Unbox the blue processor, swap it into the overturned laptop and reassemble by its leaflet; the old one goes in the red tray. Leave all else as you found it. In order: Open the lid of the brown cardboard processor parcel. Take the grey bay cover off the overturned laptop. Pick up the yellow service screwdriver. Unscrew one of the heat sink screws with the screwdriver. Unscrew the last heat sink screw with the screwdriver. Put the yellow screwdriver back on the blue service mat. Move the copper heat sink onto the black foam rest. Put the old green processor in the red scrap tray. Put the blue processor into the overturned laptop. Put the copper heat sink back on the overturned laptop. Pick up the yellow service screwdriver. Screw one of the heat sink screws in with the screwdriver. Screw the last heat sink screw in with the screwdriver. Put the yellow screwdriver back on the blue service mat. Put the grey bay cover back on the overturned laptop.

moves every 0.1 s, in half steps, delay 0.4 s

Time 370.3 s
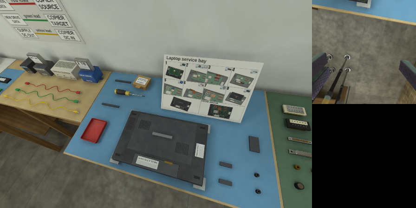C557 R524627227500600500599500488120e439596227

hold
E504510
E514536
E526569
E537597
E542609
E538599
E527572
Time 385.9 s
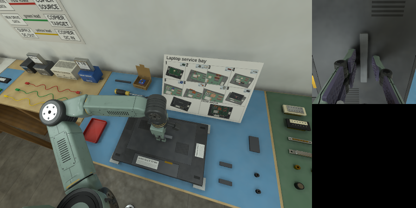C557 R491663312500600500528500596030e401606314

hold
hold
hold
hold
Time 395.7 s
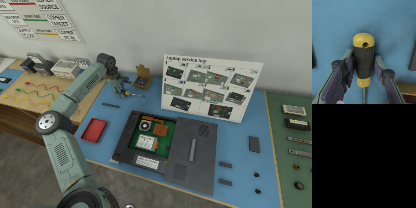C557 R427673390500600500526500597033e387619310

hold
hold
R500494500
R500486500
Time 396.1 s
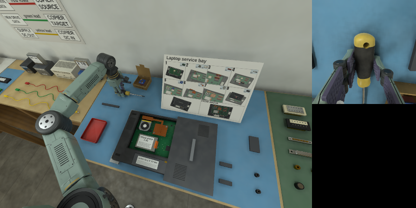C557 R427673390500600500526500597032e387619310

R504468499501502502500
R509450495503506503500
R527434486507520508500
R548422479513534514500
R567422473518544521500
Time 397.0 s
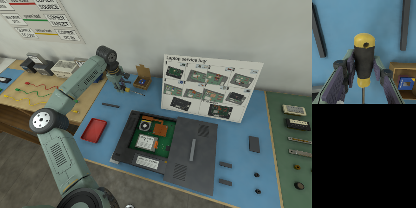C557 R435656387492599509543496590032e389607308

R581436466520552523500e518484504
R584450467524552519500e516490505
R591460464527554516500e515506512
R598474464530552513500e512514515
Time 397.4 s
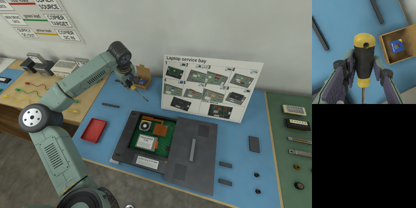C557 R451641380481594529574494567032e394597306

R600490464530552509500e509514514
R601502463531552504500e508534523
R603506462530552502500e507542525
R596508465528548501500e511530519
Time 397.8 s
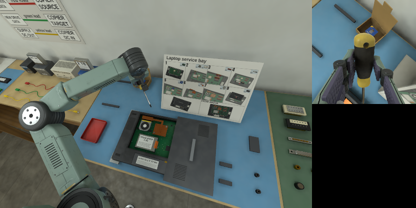C557 R470631372485583554595497532032e397597308

R584506469525542500500
R564504476519532500500
R541504484513522500500
R523502492506512500500
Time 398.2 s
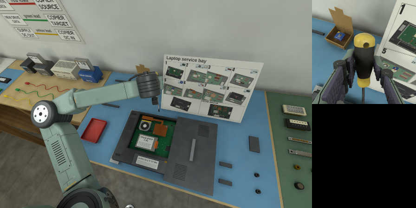C557 R492631364506568573600497494032e400603313

hold
hold
hold
R498500501500500500500
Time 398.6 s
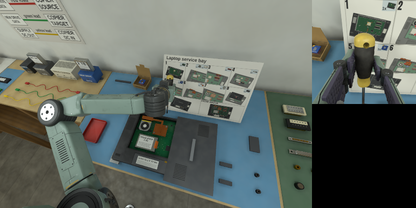C557 R505632359522558579596500472032e401604314

R498502501
R497514499
R499526496
R497528492
R495522487498500501500
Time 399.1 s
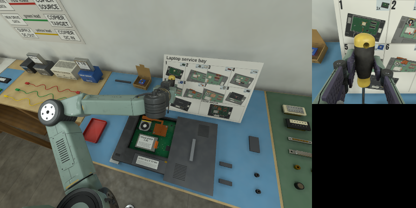C557 R505632359523557579596500472032e401604314

R493508481486500503500
R492496477475500507500
R495492479467500509500
R496490482465500510500
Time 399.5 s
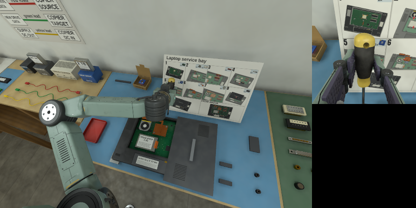C557 R504637358523558579596500472032e400606314

R497490486465500510500e522492507
R497492486467500509500e523500511
R497492486467500509500
R495492487466500512500
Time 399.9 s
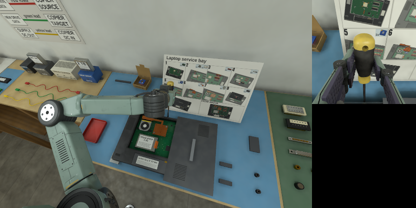C557 R503636354520571567596500472032e402604314

R495492487466500512500
R496494489467500509500
R496494489469500509500
R497494486467500509500
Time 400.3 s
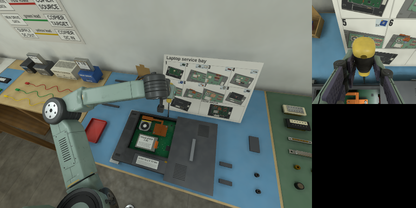C557 R502634351514587548596500472031e407603316

R497494486467500509500
R495494487467500509500
R495496487468500511500
R495496487468500511500
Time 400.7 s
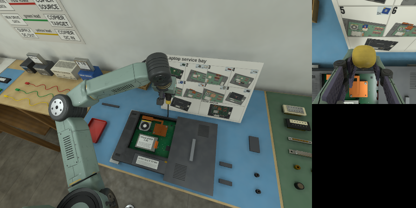C557 R501633349508596526596500472031e413602318

R497498486468500511500e531492504
R497494486471500508500e525480498
R494476483491500503500e502472489
R492458477509500497500e478468480
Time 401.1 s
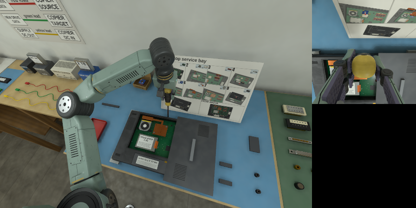C557 R501632346501600503596500472031e420602321

R486460458517500494500
R479472444513500495500
R473488435
R473500433
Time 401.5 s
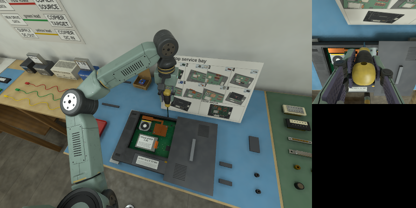C557 R500629343497600491596500472031e420597318

R478504442
R484504459
R491502480
R498500494
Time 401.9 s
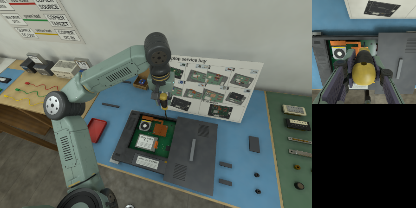C557 R495624330500600500596500472031e411594314

hold
hold
R508502506502524499500
R518506509502548499500
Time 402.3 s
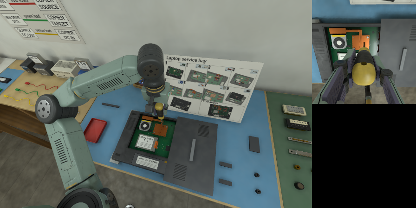C557 R492625323500600499596500472031e408594313

R521508512503560501500
R519506512503556501500e523520517
R511502507500534500500
R503500503500512500500
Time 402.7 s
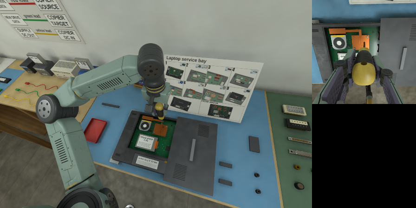C557 R493625324500600500592500460031e410597315

hold
hold
R501510497
R501518496
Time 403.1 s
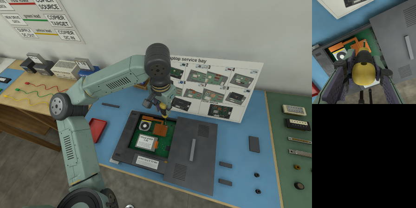C557 R497626326500600500575500433031e414599317

R499516496
R499510498500492500500
R500506500499456498500
R500506500499416498500
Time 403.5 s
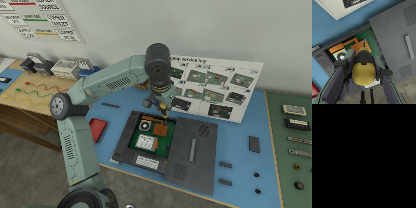C557 R497627325500600501574500433031e413600318

R500506500499396498500e484454472
R499504498499394498500
R497504499499392498500e492476484
R499502498497394499500e498502501
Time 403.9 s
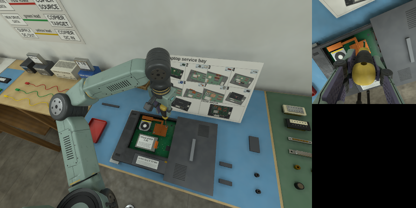C557 R496629325500600501587500451031e411597316

R500502500497392499500e500500500
R499502498497394499500e500502500
R499502498499392498500e497498497
R501502497499392498500e500500500
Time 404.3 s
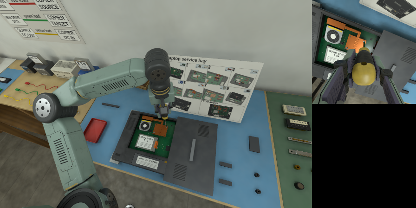C557 R496629325500600501596499529031e410591312

R501502497497394499500e502508506
R501502497497392499500e501504502
R501502497499394498500e500502500
R501502497499392498500e502508506
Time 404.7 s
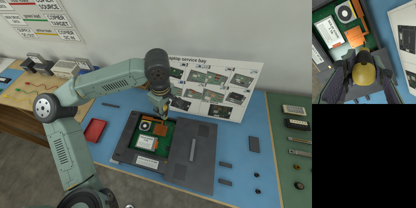C557 R496629325500600501547499588031e409591311

R502502499497394499500e501504504
R502502499497400499500e501504504
R502504499499436498500
hold
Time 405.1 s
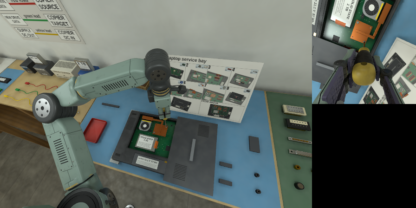C557 R496629324500600502469498595031e410591312

hold
R502504499497500499500
hold
R502502499
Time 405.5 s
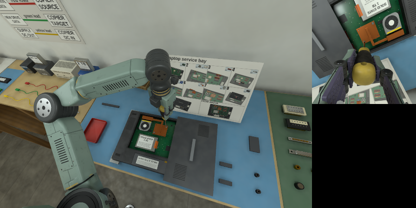C557 R496629324500600501422499563031e410591312

R500496500
R500490500497508499500
R499490498500546500500
R500496500500586500500
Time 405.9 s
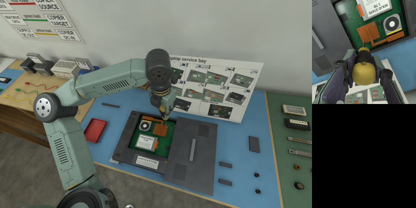C557 R496629324500600501422499563031e410591312

R501500502500604500500
R499500503500606500500e511532519
R498498501501606502500e506518511
R498498501501606502500e503500501
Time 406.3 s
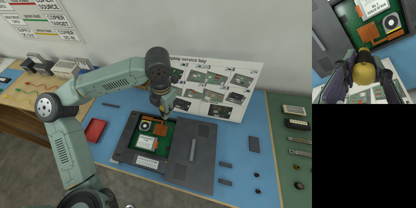C557 R496627324500600501438499579031e411595314

R500500500500606500500e500500500
R500500500500606500500e497500499
R501500502500604500500e498490494
R501500502501606502500e499496498
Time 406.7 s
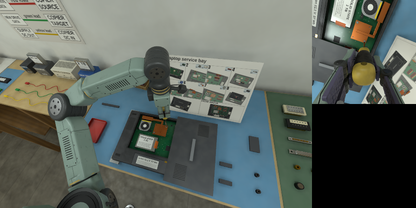C557 R496627324500600501513499599031e412599317

R501498502500606500500e500500500
R501500502500606500500e499498498
R501500502501606502500e503502501
R500498500501606502500e502496499
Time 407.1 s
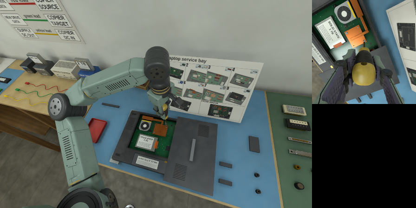C557 R496628325500600500580500560031e412599317

R502498499500608500500e501500502
R502500499500600500500e497498499
R503504501500562500500
R501508502
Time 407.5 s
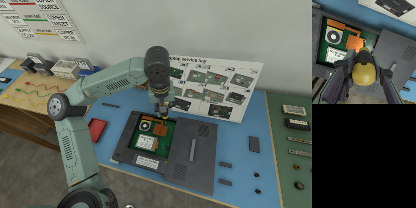C557 R496628325500600501599500486031e412599317

R500508500500504500500
R499508498500492500500e494494496
R499506498500452500500e488476485
R498504501499408498500e487472481
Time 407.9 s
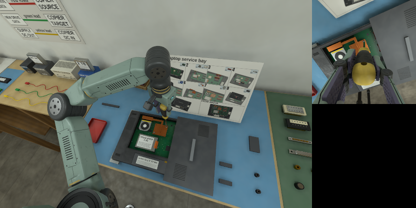C557 R497628325500600501575500434031e413599317

R498504501497388499500
R499504498497382499500e493468479
R499504498500380500500e495480487
R499504498500382500500e497500499
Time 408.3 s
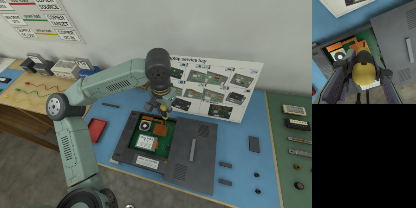C557 R496629325500600501588501453031e411595315

R499504498497380499500e499506503
R499504498497380499500e497500499
R499504498499384498500e498502501
R501504497499382498500e499506504
